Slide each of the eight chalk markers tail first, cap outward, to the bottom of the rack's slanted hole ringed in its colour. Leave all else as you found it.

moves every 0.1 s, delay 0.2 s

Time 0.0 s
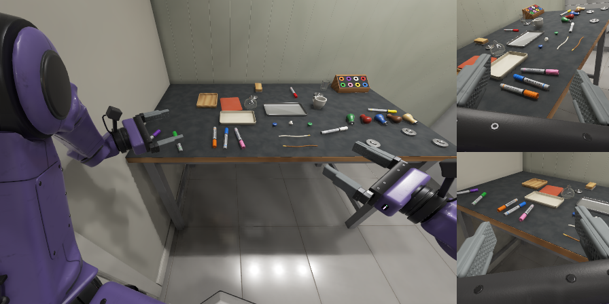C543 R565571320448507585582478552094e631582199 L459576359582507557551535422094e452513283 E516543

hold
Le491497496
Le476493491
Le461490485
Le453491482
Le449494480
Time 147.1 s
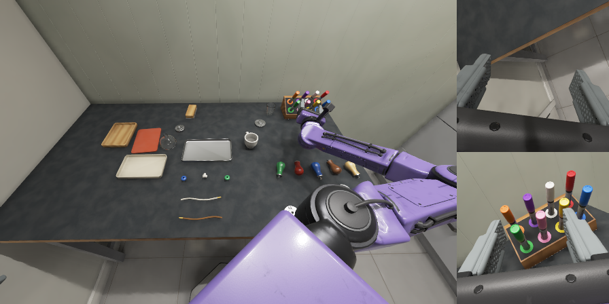C550 R589608407530504595593520469078e615579289 L369607261485583553577544453094e391580151 E460550

R494491487
hold
hold
hold
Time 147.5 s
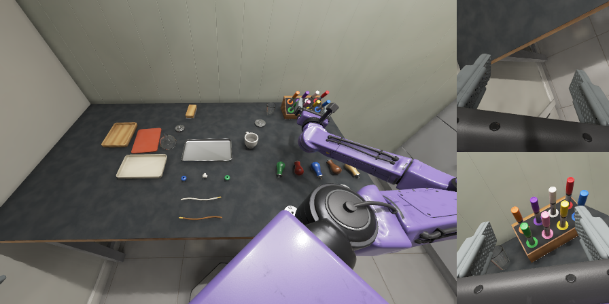C550 R586603399530504595593520470094e616578281 L369607261485583553577544453094e391580151 E460550

hold
hold
hold
hold
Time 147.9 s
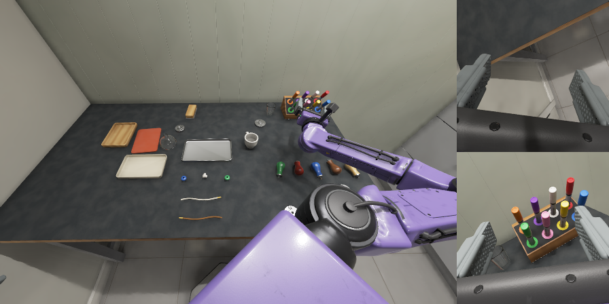C550 R586603399530504595593520469094e616578280 L369607261485583553577544453094e391580151 E460550

hold
hold
hold
hold
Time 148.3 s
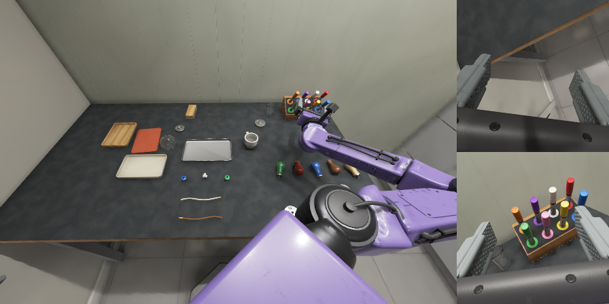C550 R586603399530504595593520469094e616578280 L369607261485583553577544453094e391580151 E460550

done
